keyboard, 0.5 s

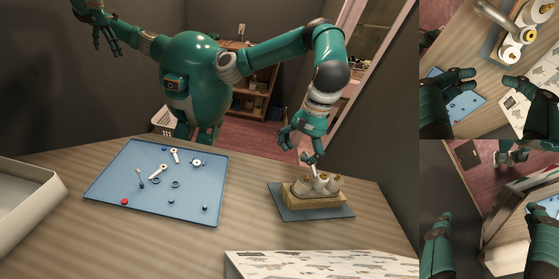R -427 235 870, 1 100 0, 83 -1 -55, 126, tips 0 -75 146, 12 74 147, -12 74 147. L 279 370 406, -1 100 -4, 51 -3 -86, 39, tips 0 29 129, 12 -28 130, -12 -28 131. Base. Camera 545, 4 63 78, 100 -7 0

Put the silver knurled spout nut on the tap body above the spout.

L> a106 f38 w36 e16
